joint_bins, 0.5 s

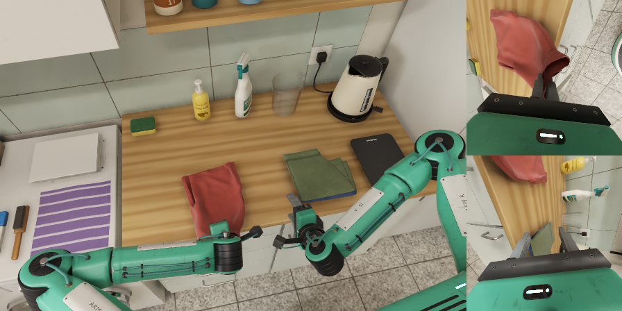R joints 87 18 -115 134 15 -102 27, 481 -24 1013, 86 7 -50, 50 4 87, 60. L joints 77 51 -103 140 34 -87 10, 453 196 957, 54 5 -84, -84 -8 -54, 7. Torso joints 698. Base. Camera 113 196 1871, 56 -8 -83, -17 -99 -2

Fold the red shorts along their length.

128 128 128 128 128 128 128 140 147 135 148 127 194 129 109 16 128 128 128 128
